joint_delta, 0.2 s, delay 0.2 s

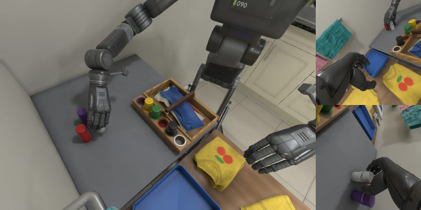R joints 37 39 -33 68 64 -47 -62, 597 -343 72, 35 -24 -91, 57 82 -1, 48, tips 15 15 124, 21 78 125, 4 78 125, -13 79 121, -27 81 109. L joints 55 54 -63 101 73 -45 -4, 510 179 193, 12 -12 -99, -69 70 -17, 55, tips 15 -12 124, 21 -82 125, 4 -82 125, -13 -83 122, -27 -85 109. Torso joints 396. Base. Camera 810 -18 608, -58 -24 -78, -47 88 8

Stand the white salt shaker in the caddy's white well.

R499501500500501500499493t500506500i500496500m500499501r500496500l500496500 L500500500500500500500501t499500500i500500500m500500500r500500500 B500500500
